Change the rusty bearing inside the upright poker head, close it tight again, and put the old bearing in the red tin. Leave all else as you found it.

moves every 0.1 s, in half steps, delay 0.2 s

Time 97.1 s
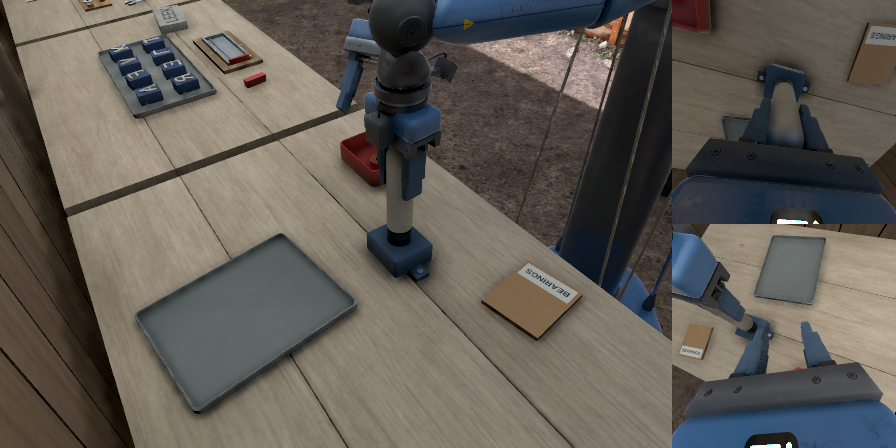C542 R496603423464571439414500551046e586578495 L509615393500600500547500412037e587546406

L502500504502612502500
L502500504502612502500
L502500504502612502500
L503500506502612500500
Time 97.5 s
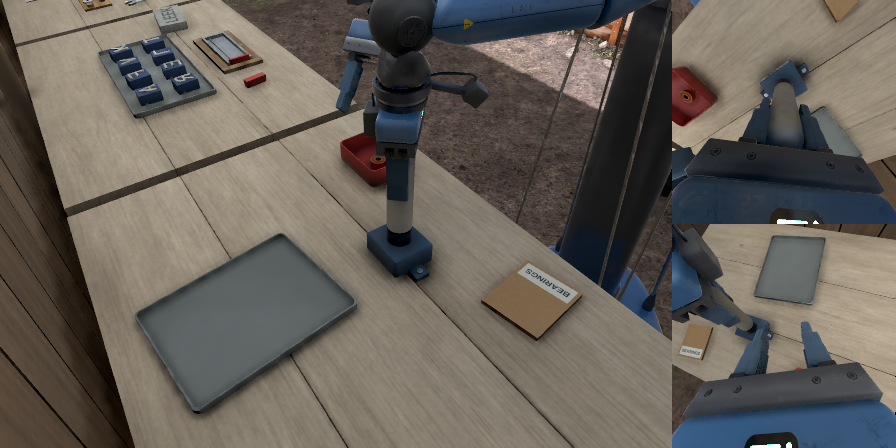C542 R496603423464571439414500551046e586578495 L509615393500600500466500406037e587546406

L503500506502614500500
L503500506502614500500
L503500506502612500500
L503500506502612500500
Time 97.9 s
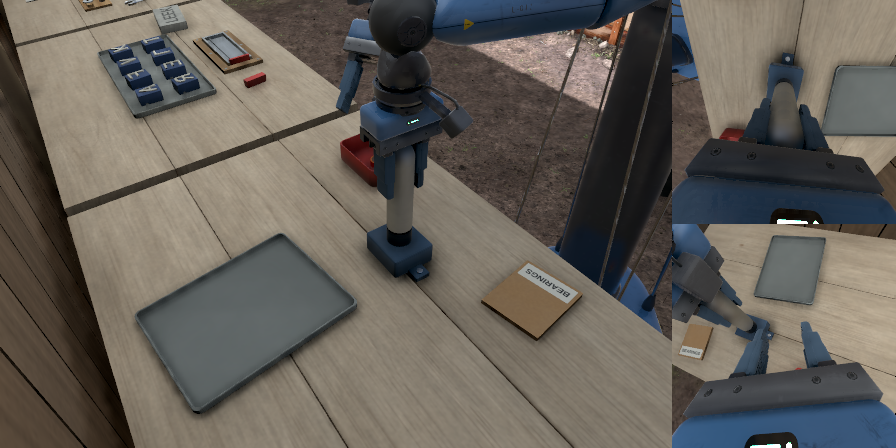C542 R496603423464571439414500551046e586578495 L509615393500600500407500462037e587546406

L503500506502612500500
L503500506502612500500
L503500506502614500500
L503500506502614500500
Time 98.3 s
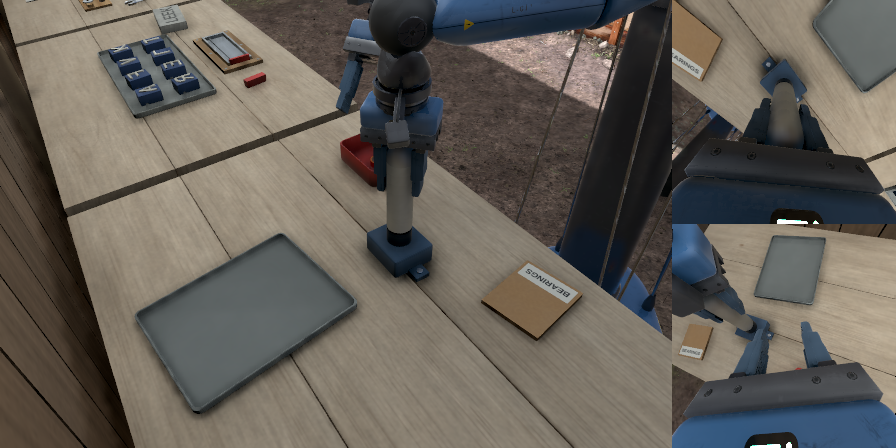C542 R496603423464571439414500551046e586578494 L509615393500600500410500543037e587546406

L505500506502588500510
L505500506502544500500
hold
hold
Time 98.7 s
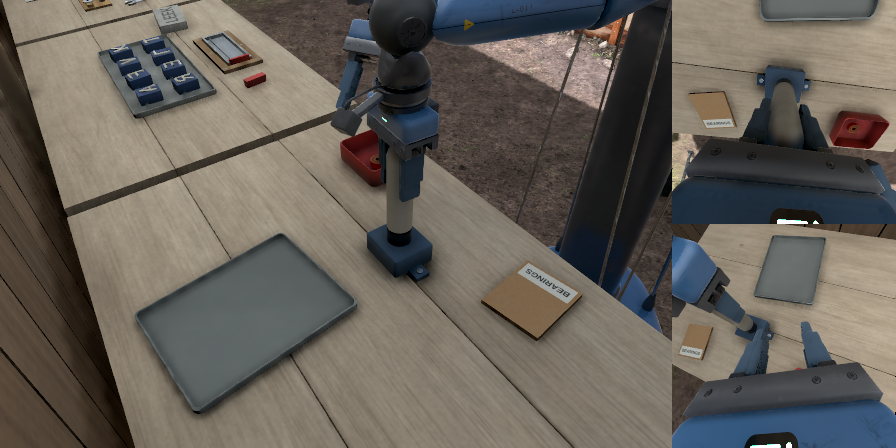C542 R496603423464571439414500551046e586578495 L509615393500600500458500591037e587546406

hold
L500498500
hold
hold
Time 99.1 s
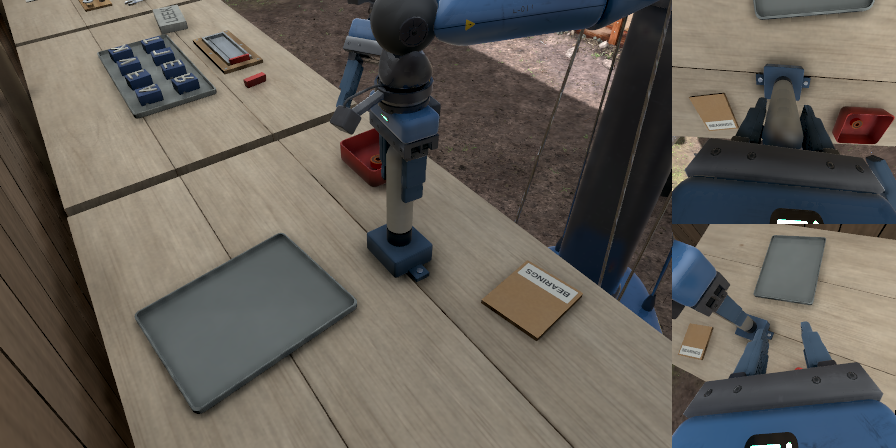C542 R496603423464571439414500551046e586578495 L509615394500600501460499592047e588547407

hold
hold
hold
L500500502500454500500
